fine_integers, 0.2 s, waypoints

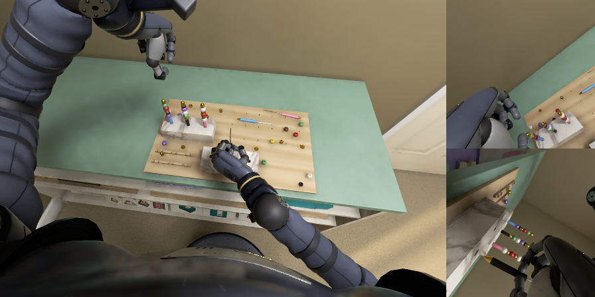R 411 32 136, 98 1 -19, -1 100 0, 0, tips 19 36 106, 20 55 107, 6 45 63, -10 43 56, -22 42 51. L 459 180 328, 0 0 -100, -100 0 0, 12, tips 17 -27 107, 18 -66 107, 6 -43 75, -10 -40 66, -21 -39 60. Base. Head 8 60. Camera 116 9 611, 50 7 -86, 14 -99 0
41114,3164,13586,-62,17609,121,0,1902,3553,10581,1968,5504,10745,628,4515,6261,-1001,4344,5557,-2205,4152,5066,45942,17954,32778,22211,-22213,-5,1246,1710,-2746,10671,1758,-6650,10737,630,-4335,7451,-1024,-4006,6646,-2104,-3923,5996,0,0,0,1429,10439

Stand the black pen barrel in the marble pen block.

41101,3052,12647,197,17430,423,9,2049,4444,10167,2024,4756,10325,632,4439,6343,-1030,4282,5580,-2157,4157,5100,45942,17959,32777,22213,-22212,-3,1238,1700,-2818,10632,1718,-6655,10781,629,-4337,7464,-1037,-4013,6577,-2133,-3925,6028,-2,-1,-4,1427,10438
